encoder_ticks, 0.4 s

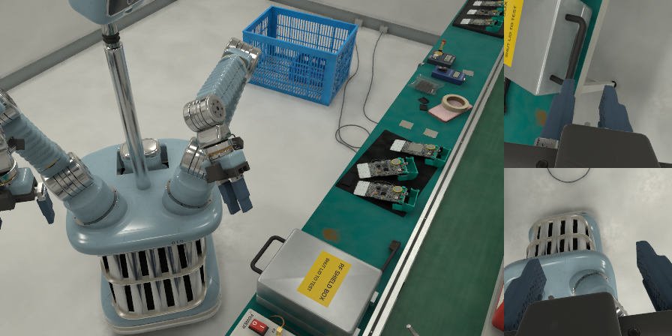R joints -22 9 2 71 -20 108 19, 424 -203 170, 0 0 -100, 0 -100 0, 94. L joints -24 -12 3 109 -50 66 -10, 448 251 134, 61 23 -76, -49 -65 -59, 28. Torso joints 251. Camera 1104 127 894, -70 16 -69, 21 98 1
1803,2151,2071,2850,1826,3274,2261,94,1775,1908,2077,3292,1485,2798,1935,28,251

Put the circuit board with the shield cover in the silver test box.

1803,2151,2071,2851,1825,3274,2262,94,1778,1857,2055,3388,1409,2669,1887,28,251
